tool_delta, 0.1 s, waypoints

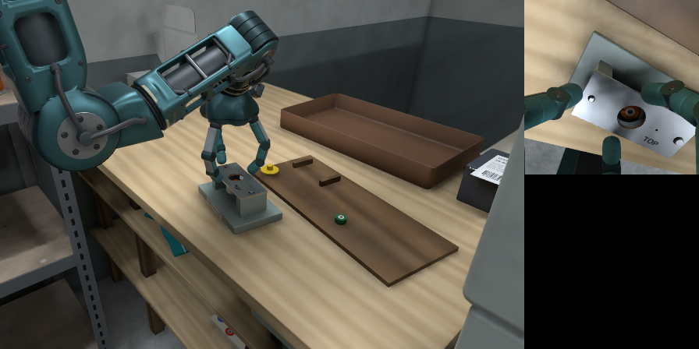R -51 338 648, 0 100 0, 49 0 -87, 60, tips 0 -38 152, 33 19 152, -33 19 152. Base. Camera 407, 1 48 88, 100 -2 0

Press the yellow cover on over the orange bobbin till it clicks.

R507498488500500500502t500500500i501501500m500500500 B500500500
